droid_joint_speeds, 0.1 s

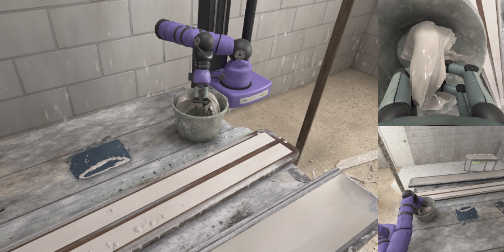R joints 133 79 109 133 96 -78 -139, 253 -367 130, 32 -24 -91, 73 -55 41, 0, tips 20 -8 132, 18 -9 115, -18 -19 107, -18 -12 131. Torso joints 456. Camera 1028 -958 752, -66 46 -59, 55 83 3

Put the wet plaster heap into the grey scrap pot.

[-0.12, -0.01, -0.30, -0.03, -0.07, -0.01, 0.11, 1.00, 0.000, 0.000, 0.000, 0.000, 0.000, 0.000, 0.000, 0.000, 0.000, 0.000, 0.000, 0.000, 0.000]
